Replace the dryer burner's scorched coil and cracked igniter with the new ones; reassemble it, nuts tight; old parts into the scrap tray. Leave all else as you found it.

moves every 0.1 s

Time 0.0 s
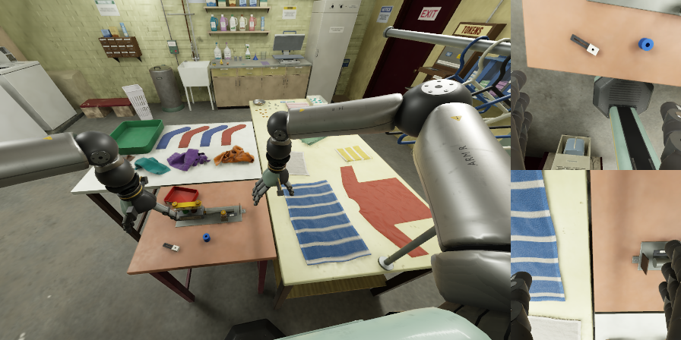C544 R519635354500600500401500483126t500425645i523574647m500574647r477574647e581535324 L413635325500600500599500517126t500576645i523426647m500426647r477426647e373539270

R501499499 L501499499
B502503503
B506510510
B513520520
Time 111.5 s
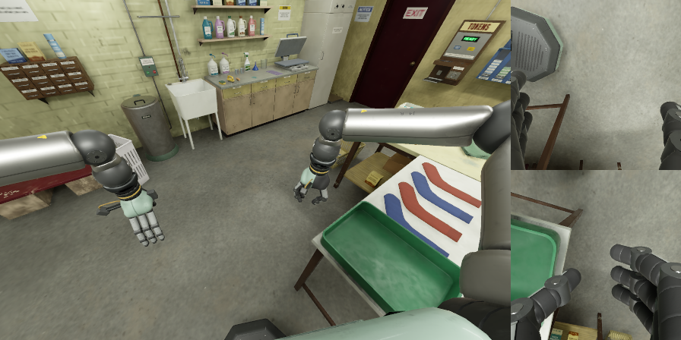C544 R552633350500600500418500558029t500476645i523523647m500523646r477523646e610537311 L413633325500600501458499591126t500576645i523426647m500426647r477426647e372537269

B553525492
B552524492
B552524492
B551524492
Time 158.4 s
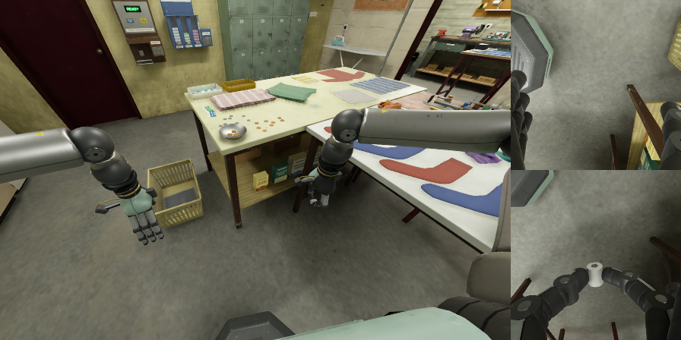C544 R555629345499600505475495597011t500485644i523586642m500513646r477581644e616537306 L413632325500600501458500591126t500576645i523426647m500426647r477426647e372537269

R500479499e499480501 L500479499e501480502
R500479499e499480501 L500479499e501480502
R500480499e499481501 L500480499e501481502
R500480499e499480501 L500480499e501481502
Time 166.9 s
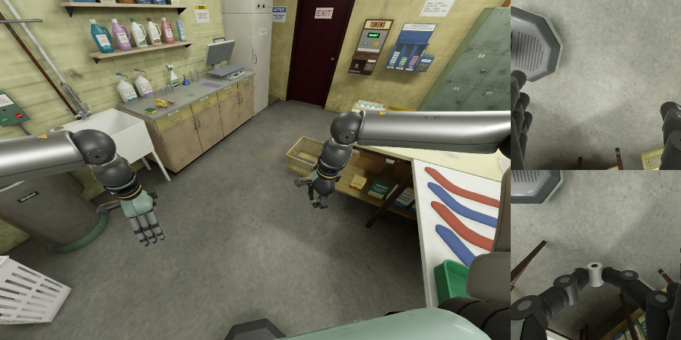C544 R555630345499600505475495597011t500485644i523586642m500513646r477581644e616537307 L414633326500600501459499591126t500576645i523426647m500426647r477426647e372537270

B439484544
B441484541
B444485539
B447486537
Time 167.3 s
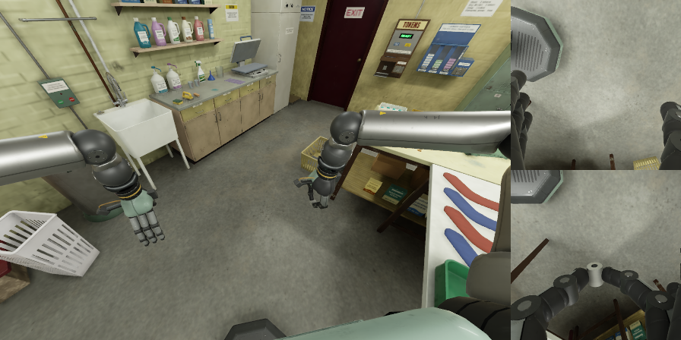C544 R555630345499600505475495597011t500485644i523586642m500513646r477581644e617537306 L414634325500600501459500591126t500576645i523426647m500426647r477426647e373537269

B449487536
B452488533
B457489530
B460489529
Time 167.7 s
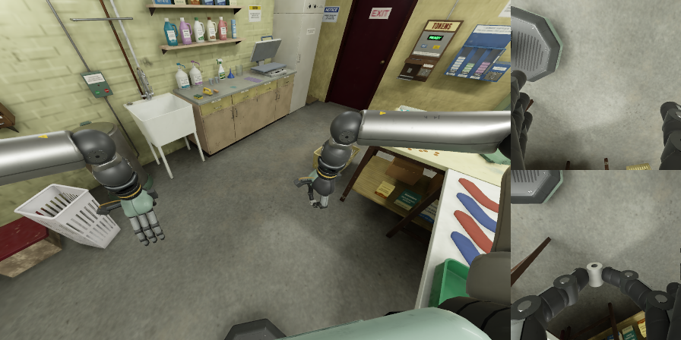C544 R555630345499600505475495597011t500485644i523586642m500513646r477581644e616537307 L414633326500600501458499591126t500576645i523426647m500426647r477426647e372537270

L500500500 B463490527
B468492522
B471493520
B475494518
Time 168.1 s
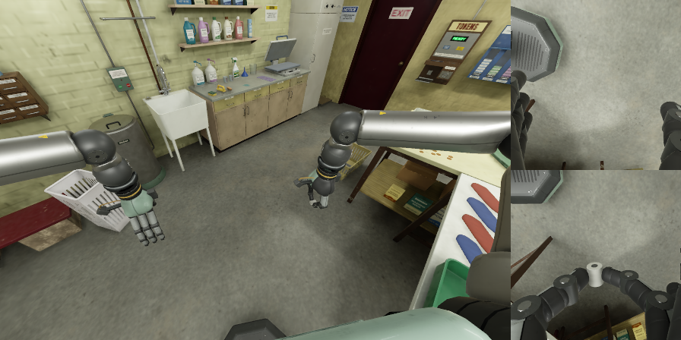C544 R555630345499600505475495597011t500485644i523586642m500513646r477581644e616537306 L413633326500600501459500591126t500576645i523426647m500426647r477426647e372537270

B479495515
B483496511
B487497509
B491498507
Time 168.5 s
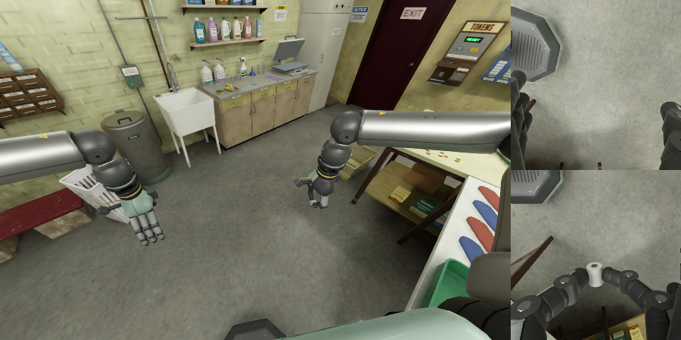C544 R555630345499600505475495597011t500485644i523586642m500513646r477581644e616537306 L413633326500600501458500591126t500576645i523426647m500426647r477426647e372537270

hold
B498500501
B497499500
B493497501
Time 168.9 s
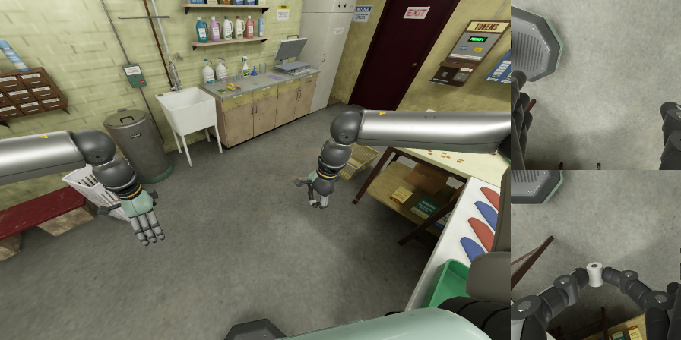C544 R555630345499600504475496597011t500485644i523586642m500513646r477581644e616537305 L414634325500600500459500591126t500576645i523426647m500426647r477426647e373537269

B490495502
B486493502
B483492502
B479490503
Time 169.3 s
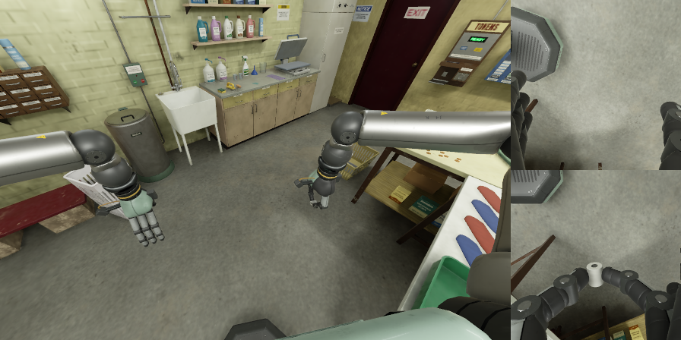C544 R555630344499600505475495597011t500485644i523586642m500513646r477581644e617537305 L414633325500600501459500591126t500576645i523426647m500426647r477426647e372537268

B476489504
B473487505
B470486505
B467484505
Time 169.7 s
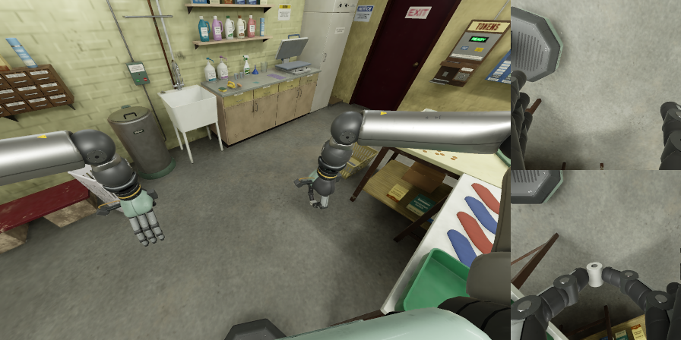C544 R555630344499600504475495597011t500485644i523586642m500513646r477581644e617537305 L414634325500600500459500591126t500576645i523426647m500426647r477426647e373537268

B464483505
B461481506
B458480507
B455479508
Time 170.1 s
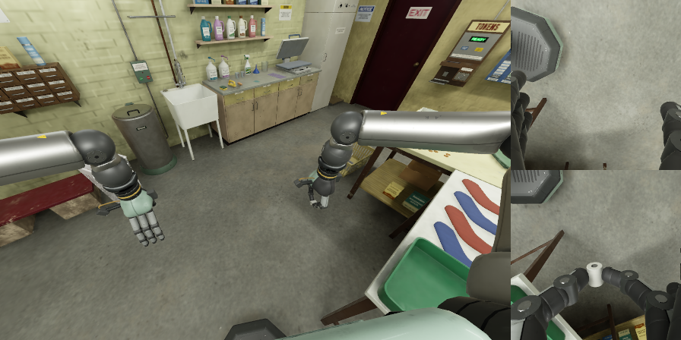C544 R555630344499600505475495597011t500485644i523586642m500513646r477581644e617537305 L414633325500600500458500591126t500576645i523426647m500426647r477426647e372537268

B453478508
B450476508
B447475508
B445474509
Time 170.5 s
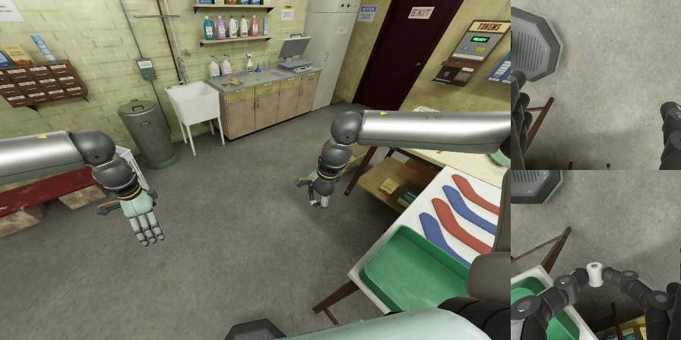C544 R555630345499600505475495597011t500485644i523586642m500513646r477581644e617537305 L414634325500600500459500591126t500576645i523426647m500426647r477426647e373537268

B443473509
B443473509
B439471509
B438470510
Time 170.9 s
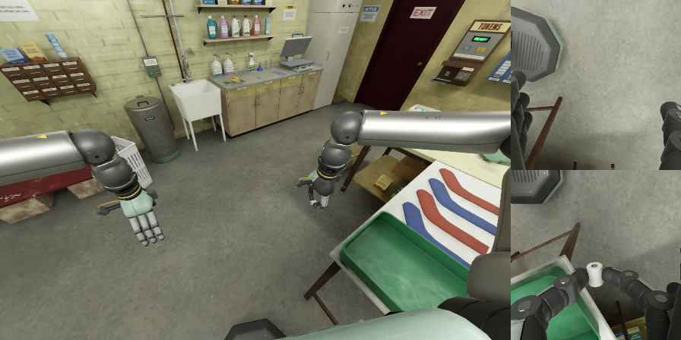C544 R555630345499600505475495597011t500485644i523586642m500513646r477581644e617537305 L414634325500600500458500591126t500576645i523426647m500426647r477426647e373537268

B437470510
B435469511
B434469511
B434468510
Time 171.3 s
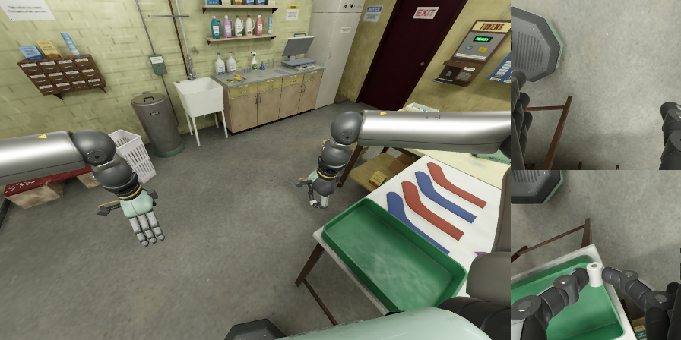C544 R555630345499600505475495597011t500485644i523586642m500513646r477581644e616537306 L413633325500600501459500591126t500576645i523426647m500426647r477426647e372537269

B432467510
B432467511
B430467512
B431467511
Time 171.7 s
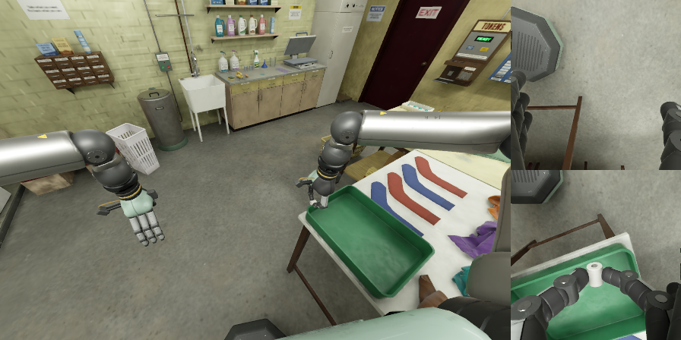C544 R555630345499600505475495597011t500485644i523586642m500513646r477581644e616537306 L413633325500600501459500591126t500576645i523426647m500426647r477426647e372537269

B430467511
B430466511
B432467511
B433468511
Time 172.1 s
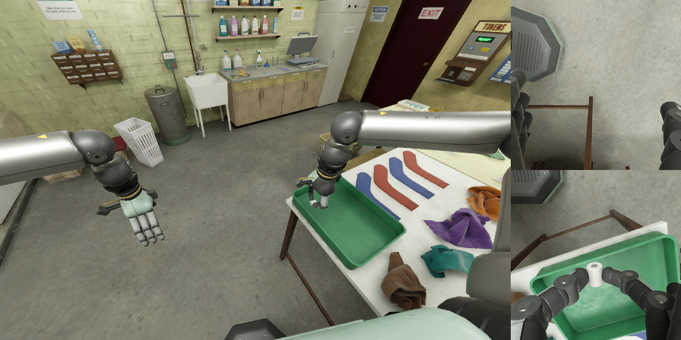C544 R555630345499600505475495597011t500485644i523586642m500513646r477581644e616537306 L413633325500600501459499591126t500576645i523426647m500426647r477426647e372537270

B431467511
B433468511
B434469511
B434469511
